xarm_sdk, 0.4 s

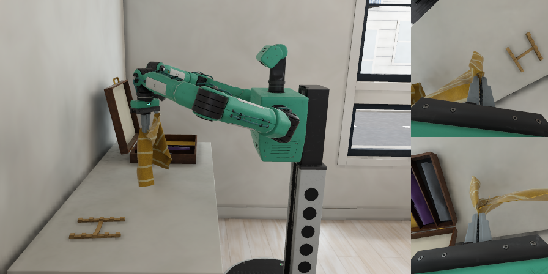R 623 -159 341, 0 1 -100, 0 100 1, 2. L 622 219 336, 1 0 -100, 70 71 1, 3. Base. Camera 405 1667 686, -2 -97 -25, -100 1 2
right.set_servo_cartesian([622.7, -158.7, 341.2, 179.4, 0.1, -179.9])
right.set_gripper_position(16)
left.set_servo_cartesian([622.1, 219.4, 335.9, 179.6, 0.3, 135.3])
left.set_gripper_position(24)
base.move(0.0, 0.0, 0.0)

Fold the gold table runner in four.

right.set_servo_cartesian([622.3, -158.7, 376.4, 179.4, 0.1, -179.9])
right.set_gripper_position(30)
left.set_servo_cartesian([622.5, 219.3, 370.9, 179.6, 0.4, 135.4])
left.set_gripper_position(0)
base.move(0.0, -0.2, 0.0)
